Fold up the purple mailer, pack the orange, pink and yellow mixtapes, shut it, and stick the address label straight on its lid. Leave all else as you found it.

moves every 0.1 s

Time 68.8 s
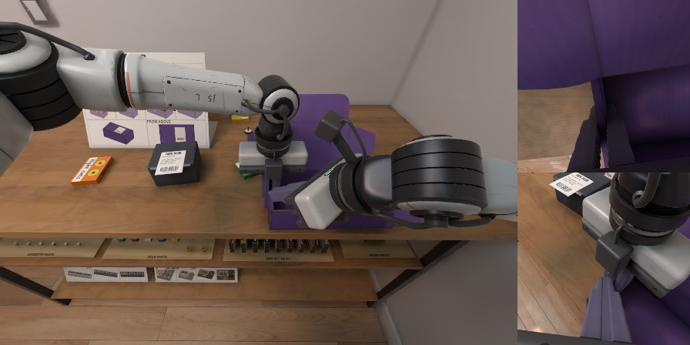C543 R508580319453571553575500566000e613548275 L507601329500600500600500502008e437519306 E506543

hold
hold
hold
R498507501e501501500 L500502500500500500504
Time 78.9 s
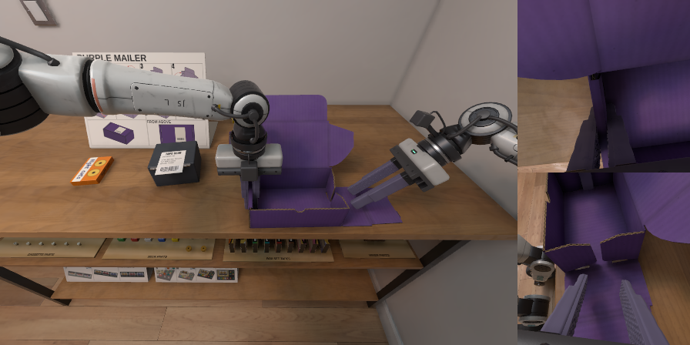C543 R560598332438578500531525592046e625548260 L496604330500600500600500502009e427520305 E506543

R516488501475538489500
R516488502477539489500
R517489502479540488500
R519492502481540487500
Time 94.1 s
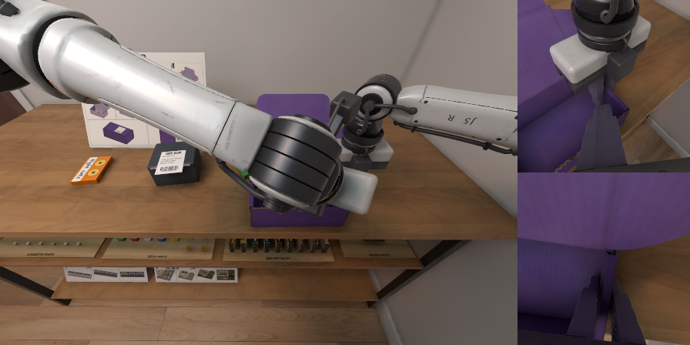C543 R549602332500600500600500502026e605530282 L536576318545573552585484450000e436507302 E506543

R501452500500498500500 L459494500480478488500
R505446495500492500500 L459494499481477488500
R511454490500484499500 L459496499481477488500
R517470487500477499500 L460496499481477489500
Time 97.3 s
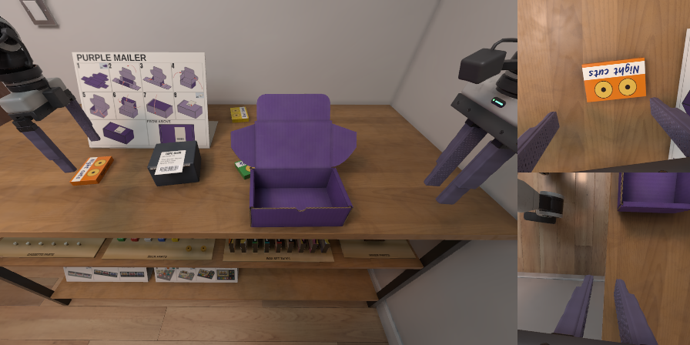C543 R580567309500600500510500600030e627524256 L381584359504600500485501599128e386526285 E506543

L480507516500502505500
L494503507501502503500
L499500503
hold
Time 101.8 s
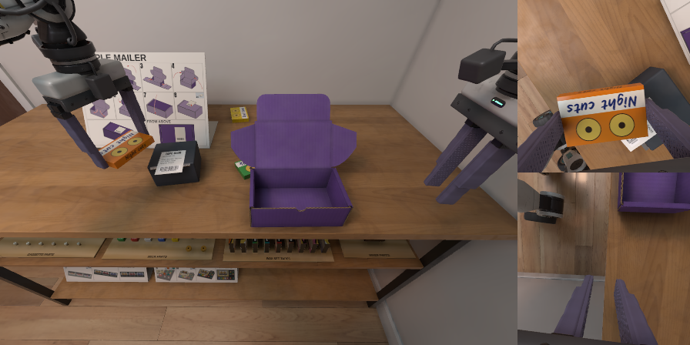C543 R580568309500600500510500600030e627524256 L423571344499600501537499593108e385519282 E506543

L560487478499518499500
L561490480499519499500
L562494483499519499500
L563498486499520499500
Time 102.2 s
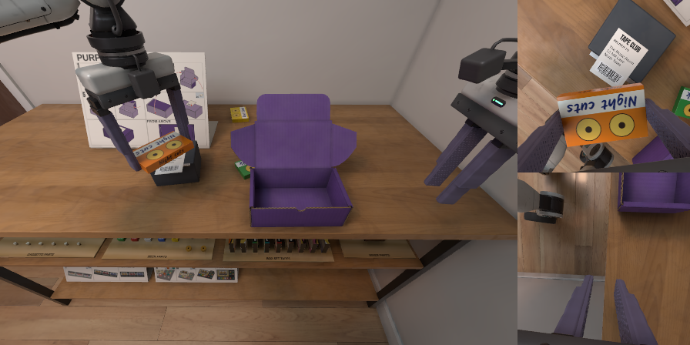C543 R580567309500600500510500600030e627524256 L453566335499600500564500577108e394514288 E506543

L563502489500521499500e535491521
L563506492500521499500e540492521
L562509495500521499500
L562512497500521499500
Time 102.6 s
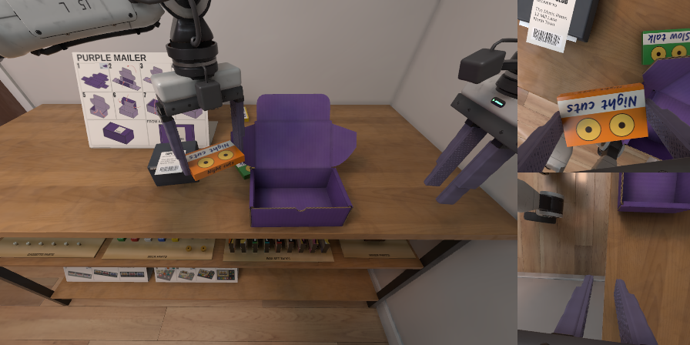C543 R580567309500600500510500600030e627524256 L481569332500600500585500553108e411512298 E506543

L562515499500521500500
L562516501500521500500
L561516502501521499500
L560516501501521499500
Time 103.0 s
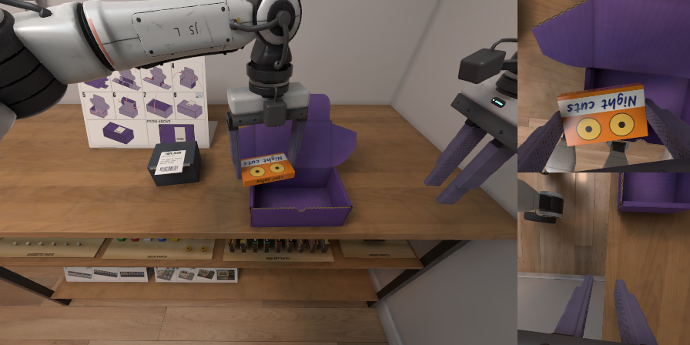C543 R580567309500600500510500600030e627524256 L507576332499600499597501523108e435515305 E506543

L559516501501521499500
L553514502501519499500
L532508502501511499500
L510502501
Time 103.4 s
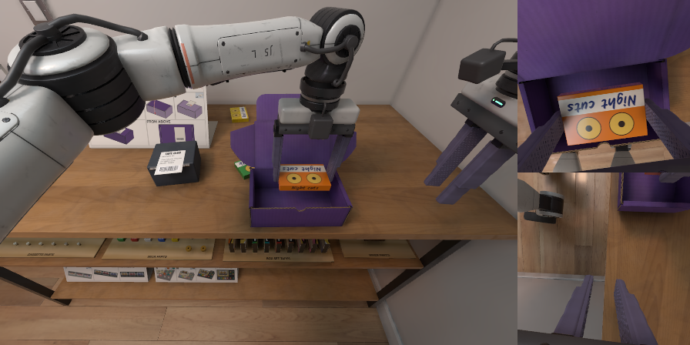C543 R579568309500600500510500600030e627524256 L526581332499600500600501501108e456519304 E506543

hold
L499500501
L500503501
L500518501e499504501
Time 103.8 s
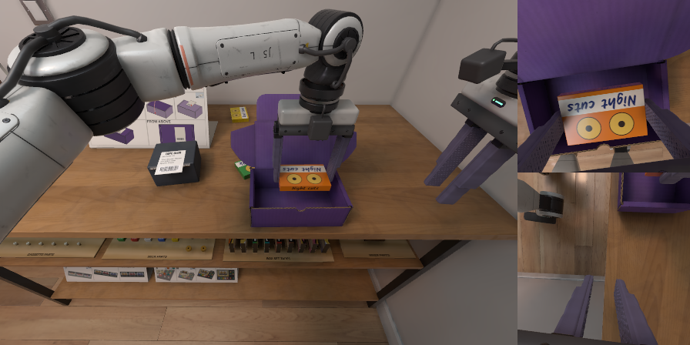C543 R580567309500600500510500600030e627524256 L526582332500600500600500501108e456520305 E506543

L499534501
L499541501
L499541501
L500532500
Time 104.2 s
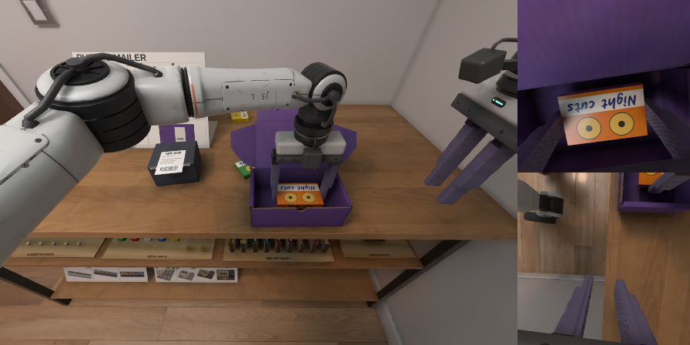C543 R580567309500600500510500600030e627524256 L525600332500600500600500501108e455526306 E506543

L500522500500500500514
L500511500
L500504500
hold
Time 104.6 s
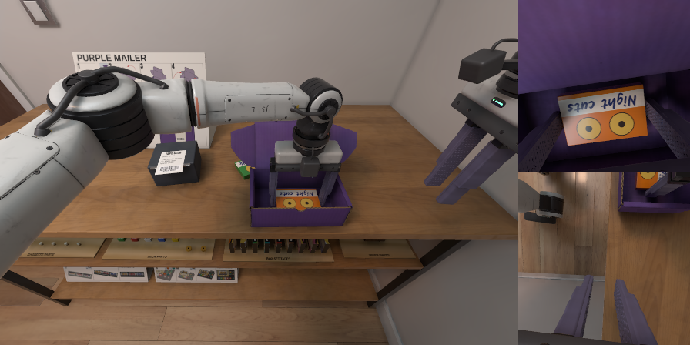C543 R580567309500600500510500600030e627524256 L525604333500600500600500501122e455529307 E506543

hold
hold
hold
hold
L500477500
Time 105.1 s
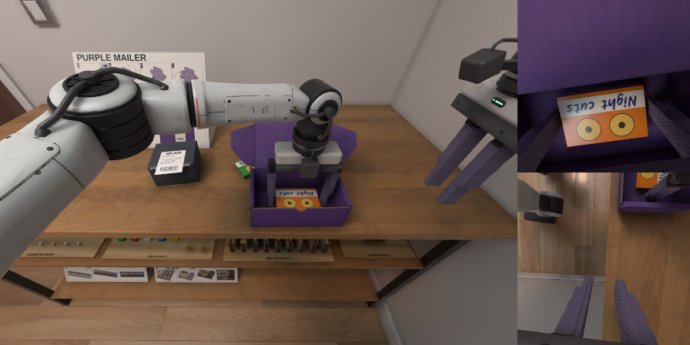C543 R580567309500600500510500600030e627524256 L525603332500600500600500501122e455530307 E506543

L499455500500499500506
L495448500500498500500
L487452501500495500500
L470462503500489500500
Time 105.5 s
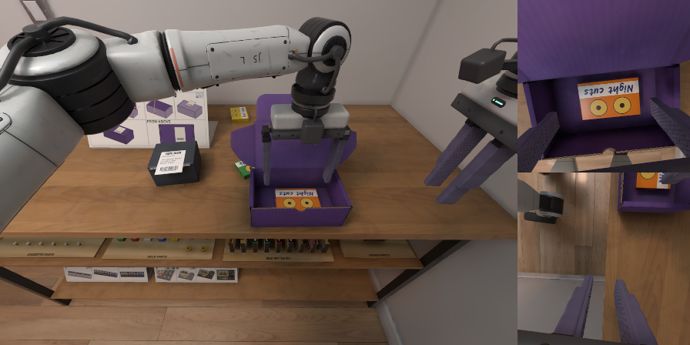C543 R580567309500600500510500600030e627524256 L523584333500600500600500505128e453520305 E506543

L454472504500483500500
L446478505500479500500
L445480504499479500500
L445480504499479500500e454488491
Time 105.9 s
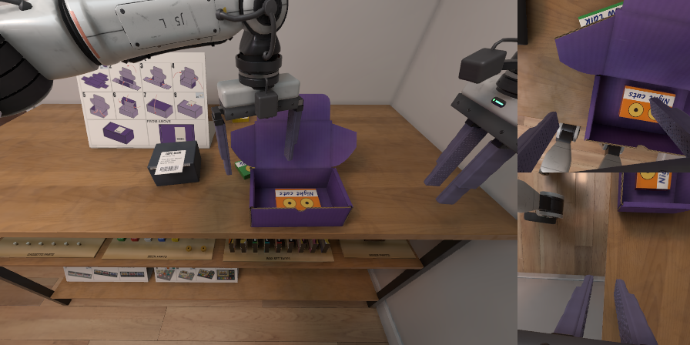C543 R580567309500600500510500600030e627524256 L498572335501600501593499537128e432514304 E506543

L445480504499479501500
L445480504499479501500
L445481505499479500500
L445480505500479500500
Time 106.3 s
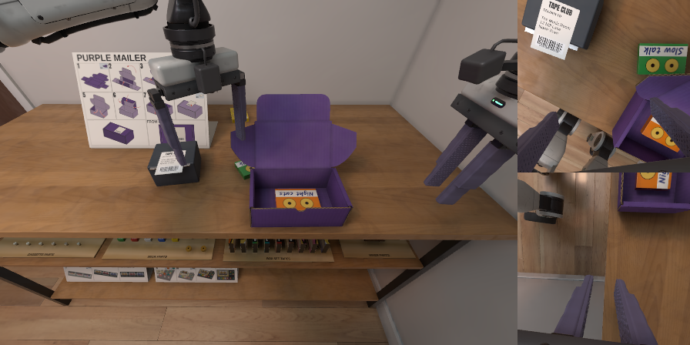C543 R580568309500600500510500600030e627524256 L474563337501600500576499565128e413510298 E506543

L445480504500480501500
L446480504499480501500e471494481
L446480505499479501500
L445479505500479501500e476493479
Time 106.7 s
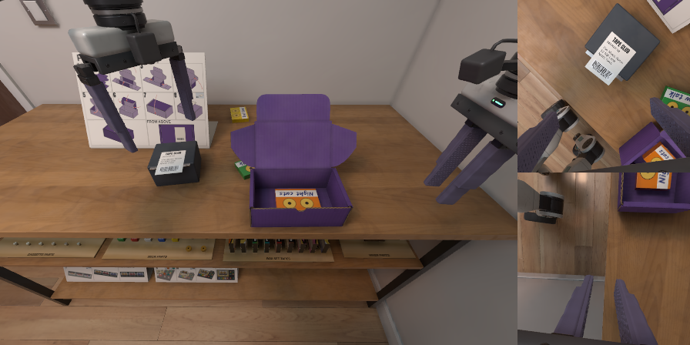C543 R580568309500600500510500600030e627524256 L453555338501600500556500583128e399509290 E506543

L445480504500479501500e479490478
L445480504500479500500e483487478
L446480505500480500500e487488480
L449481505500481501500e491488483
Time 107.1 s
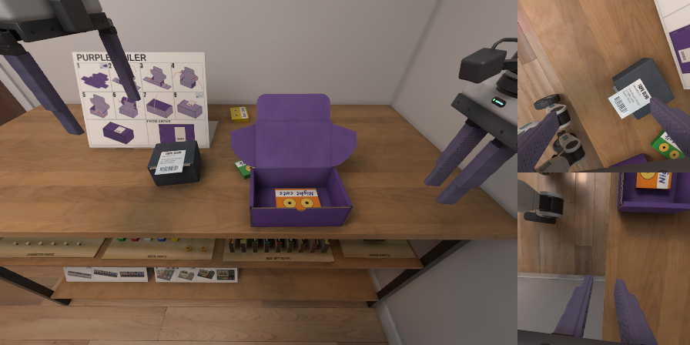C543 R580567309500600500510500600030e627524256 L426545341501600500524500597128e391504280 E506543

L455483504500483501500e495490488
L473490502500490501500
L491497501500497501500
hold
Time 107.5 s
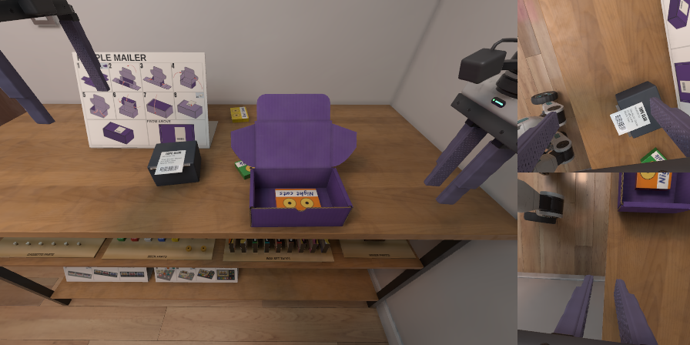C543 R580567309500600500510500600030e627524256 L416541341501600500511500599128e389502277 E506543

hold
hold
hold
L500500500 B501500497
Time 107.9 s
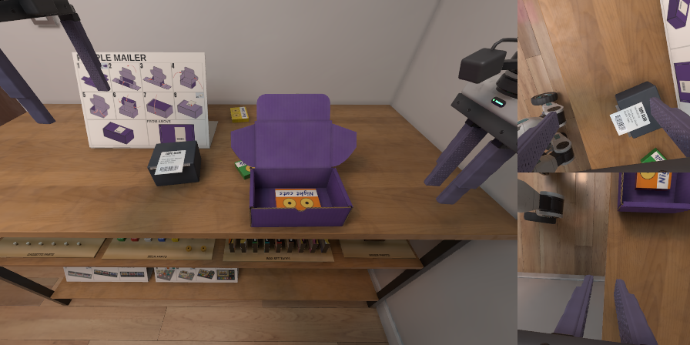C543 R580567309500600500510500600030e627524256 L416541341500600500511500599128e390502277 E506543

B503500488
B506500476
L502500501 B510500463
B513499452
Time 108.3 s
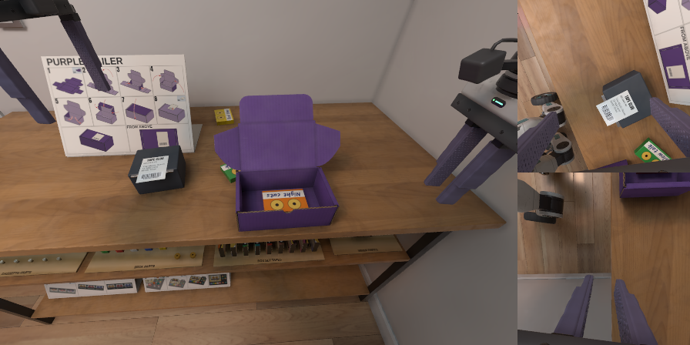C543 R580567309500600500510500600030e626524258 L416541341500600500511500599128e388502274 E506543

R501500500 B516499443
B518499435
R501500499 L501500500 B519499429
B519499426
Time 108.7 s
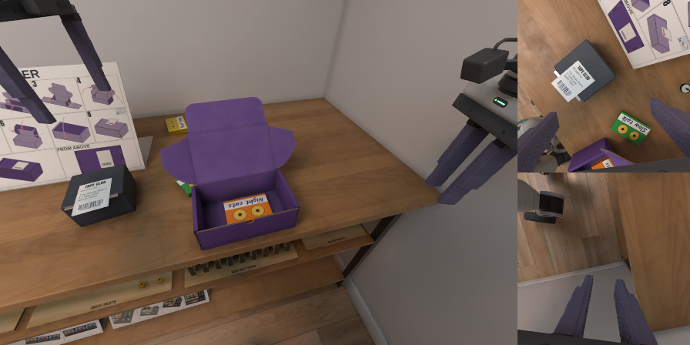C543 R580567309500600500510500600030e626524258 L417541341500600500511500599128e388501273 E506543

B520499425
R500500500 L500500500 B520498426
B519498429
B517499434
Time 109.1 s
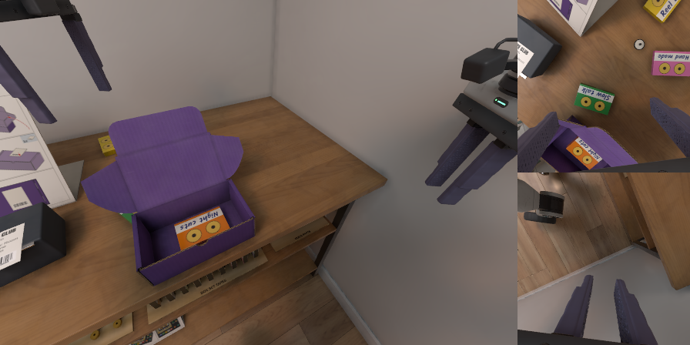C543 R580567309500600500510500600030e626524258 L417541342500600500511500599128e388501273 E506543

B515499442
B513499451
L499500500 B510500462
R499500500 B507500474
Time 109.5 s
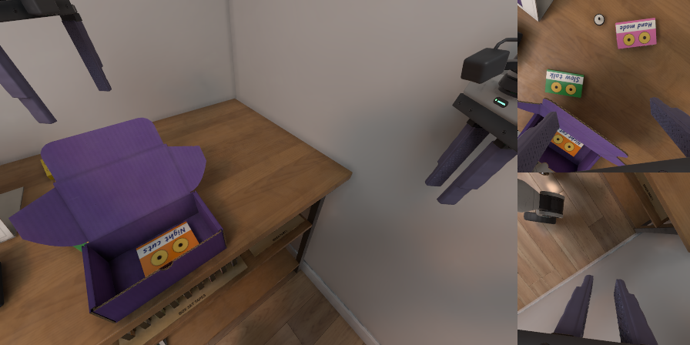C543 R580568309500600500510500600030e627524256 L417541342500600500511500599128e389501275 E506543

L498500499 B503500487
R499500501 L498500499
hold
hold
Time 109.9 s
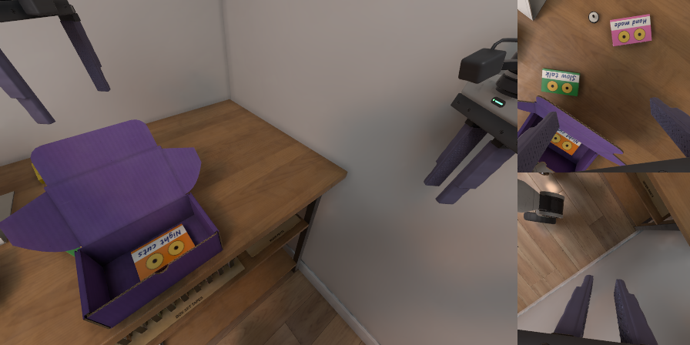C543 R580567309500600500510500600030e627524256 L416541341500600500511500599128e390502277 E506543

R500500500
hold
hold
R500500500 L488517511
L477535522
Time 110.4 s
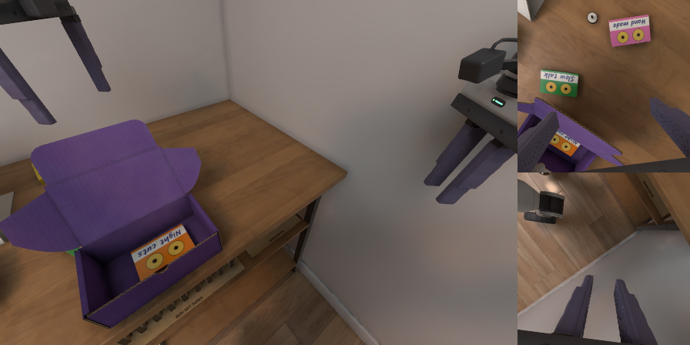C543 R579567309500600500510500600030e627524256 L414544343500600500511500599128e389503278 E506543

L472543526
L472541526
L472540525
L472541525
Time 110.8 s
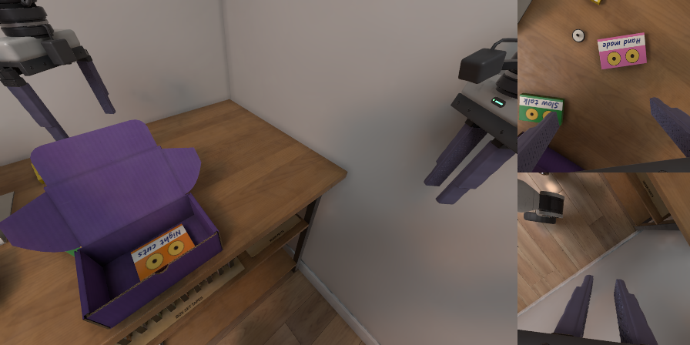C543 R580567309500600500510500600030e627524256 L402562354501600499511501599128e389511283 E506543

L472541526
L473540526
L475538525
L476536524
